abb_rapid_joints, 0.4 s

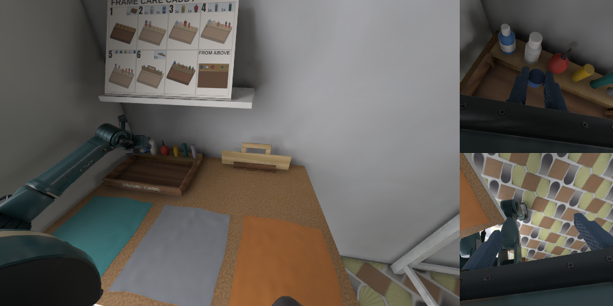R joints 97 96 -75 138 -73 105 -136, 255 -352 180, 0 1 -100, 0 -100 -1, 110. L joints 22 65 -7 90 -135 60 26, 559 569 125, 71 28 -64, 35 -94 -1, 23. Torso joints 326. Base. Head 18 33. Camera 114 27 474, 80 26 -55, 31 -95 0
T_ROB_R: MoveAbsJ [97.2,96.3,-75.1,138.1,-73.3,104.9,-136.0], vmax, fine, tool0;
T_ROB_R: g_MoveTo 110.0;
T_ROB_L: MoveAbsJ [22.1,64.8,-6.8,89.9,-135.3,60.3,26.2], vmax, fine, tool0;
T_ROB_L: g_MoveTo 22.8;
Set_torso [326.3];
Set_base [0.0,0.0,0.0];
Set_head [18.0,33.1];

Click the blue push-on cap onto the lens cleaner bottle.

T_ROB_L: MoveAbsJ [36.5,58.9,-12.8,75.1,-146.2,63.1,28.8], vmax, fine, tool0;
T_ROB_L: g_MoveTo 0.0;
